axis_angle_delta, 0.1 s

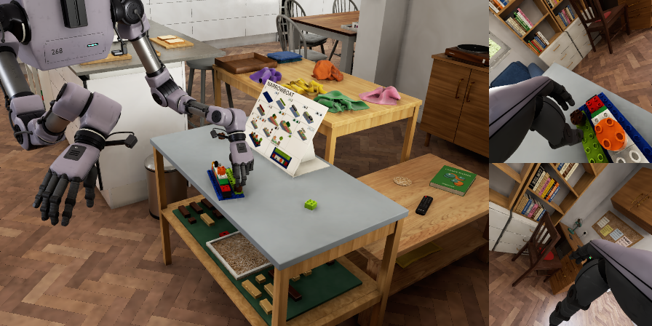R 663 -349 342, 6 -29 -96, 52 -81 27, 96, tips 15 -12 123, 26 105 124, 5 106 125, -16 106 122, -40 102 103. L 466 345 57, 0 0 -100, -85 52 0, 47, tips 15 -16 124, 23 -78 125, 5 -78 125, -11 -41 61, -27 -39 54. Base. Camera 1459 -687 869, -60 65 -46, 73 68 1

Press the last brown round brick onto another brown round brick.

right position: -0.1 0.1 -0.1; thumb: 0.0 0.0 0.0; index: 0.0 0.0 0.0; ring: 0.0 0.0 0.0
left position: -3.1 1.6 1.5; rotation: -0.13 0.14 0.98 2.6; gripper: 5.4; thumb: 0.0 0.3 0.0; index: 0.0 -0.3 0.0; middle: 0.0 -0.3 0.0; ring: 0.0 0.0 0.4; little: 0.0 0.1 0.3
base: 0.0 0.0 0.0
